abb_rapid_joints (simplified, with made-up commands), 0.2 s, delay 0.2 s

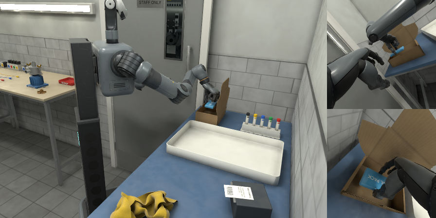R joints 53 12 -49 70 15 -107 104, 651 -63 93, -3 3 -100, 54 -84 -4, 34, tips 17 10 124, 26 76 125, 6 45 63, -14 43 57. L joints -11 65 -36 134 -33 -27 79, 458 131 128, 51 -25 -82, -74 36 -57, 33, tips 17 -12 124, 27 -80 125, 6 -44 75, -13 -40 66. Torso joints 706. Base. Camera -192 -1267 639, 36 85 -38, 92 -38 2
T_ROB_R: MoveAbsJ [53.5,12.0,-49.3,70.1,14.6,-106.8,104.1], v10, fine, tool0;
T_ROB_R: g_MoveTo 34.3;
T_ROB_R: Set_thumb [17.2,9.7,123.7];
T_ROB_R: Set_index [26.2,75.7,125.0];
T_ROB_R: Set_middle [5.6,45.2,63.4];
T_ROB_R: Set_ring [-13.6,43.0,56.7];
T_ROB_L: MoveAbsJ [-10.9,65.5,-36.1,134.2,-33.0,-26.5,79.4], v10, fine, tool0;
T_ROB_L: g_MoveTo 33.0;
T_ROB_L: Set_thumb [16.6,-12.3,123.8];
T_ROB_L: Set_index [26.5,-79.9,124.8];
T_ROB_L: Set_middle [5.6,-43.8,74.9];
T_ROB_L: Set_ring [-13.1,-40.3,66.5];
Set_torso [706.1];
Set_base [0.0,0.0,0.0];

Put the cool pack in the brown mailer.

T_ROB_R: MoveAbsJ [50.9,10.3,-51.7,64.4,12.9,-100.1,105.8], v150, fine, tool0;
T_ROB_R: g_MoveTo 19.3;
T_ROB_R: Set_thumb [19.5,29.8,121.6];
T_ROB_R: Set_index [24.2,56.7,120.9];
T_ROB_R: Set_middle [5.6,44.8,63.7];
T_ROB_R: Set_ring [-13.5,43.1,56.7];
T_ROB_L: g_MoveTo 32.6;
T_ROB_L: Set_thumb [16.2,-12.6,124.0];
T_ROB_L: Set_index [26.4,-80.4,125.1];
T_ROB_L: Set_middle [5.6,-44.4,74.8];
T_ROB_L: Set_ring [-13.1,-40.3,67.1];
